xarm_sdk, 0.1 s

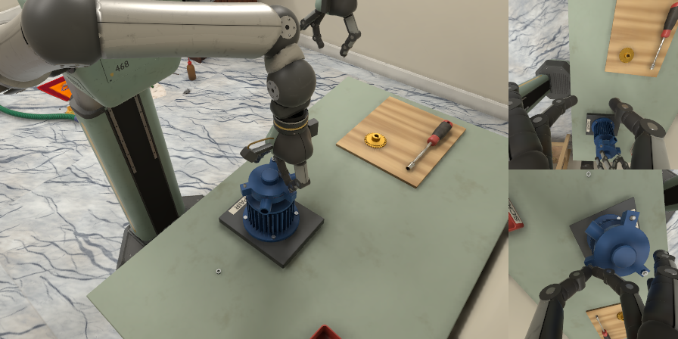R 569 3 190, 1 0 -100, -95 30 -1, 0, tips 0 -11 145, 23 91 138, 0 4 145, -23 90 139. L 433 343 291, 0 0 -100, 100 0 0, 47, tips 0 33 145, 23 -103 129, 0 -32 146, -23 -103 129. Base. Camera 869 -401 761, -48 49 -73, 75 66 -5
right.set_servo_cartesian([568.7, 3.2, 189.5, -179.5, 0.3, -107.3])
right.set_gripper_position(0)
right.move_thumb(0.0, -10.5, 144.7)
right.move_index(23.0, 90.6, 138.5)
right.move_middle(0.0, 4.2, 145.3)
right.move_ring(-23.0, 89.6, 138.9)
left.set_servo_cartesian([432.7, 342.7, 290.8, 179.8, 0.2, 90.0])
left.set_gripper_position(318)
left.move_thumb(0.0, 33.4, 144.6)
left.move_index(23.0, -102.7, 129.0)
left.move_middle(0.0, -31.5, 146.4)
left.move_ring(-23.0, -102.7, 129.0)
base.move(0.0, 0.0, 0.0)

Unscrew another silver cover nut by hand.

right.set_servo_cartesian([569.9, 4.2, 188.7, -179.5, 0.2, -134.8])
right.move_thumb(0.0, -7.5, 144.0)
right.move_index(23.0, 90.5, 138.6)
right.move_middle(0.0, 2.2, 145.0)
right.move_ring(-23.0, 89.9, 138.7)
left.set_servo_cartesian([432.9, 342.6, 291.0, 179.8, 0.2, 90.0])
left.set_gripper_position(324)
left.move_thumb(0.0, 33.5, 144.5)
left.move_index(23.0, -102.1, 128.6)
left.move_middle(0.0, -31.9, 146.4)
left.move_ring(-23.0, -102.1, 128.6)
base.move(0.2, 0.0, 0.0)
